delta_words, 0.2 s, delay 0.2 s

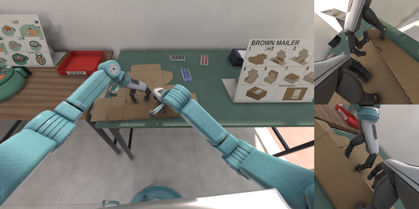R 4 473 361, -5 99 11, -34 -12 93, 43, tips 11 6 116, 15 84 116, 6 44 74. L -87 494 415, 0 100 1, -97 0 -24, 41, tips 16 -17 124, 21 -73 125, 4 -74 125. Base. Camera 511, 0 79 61, 100 0 0

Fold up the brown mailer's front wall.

R right 1 down 10 away 8 tipnear 12 cw 3 tipright 5 open 1t499500502i500500500m500500500 L left 2 down 21 near 2 tipaway 0 close 15t499495500i500500501m500499500 B500500500
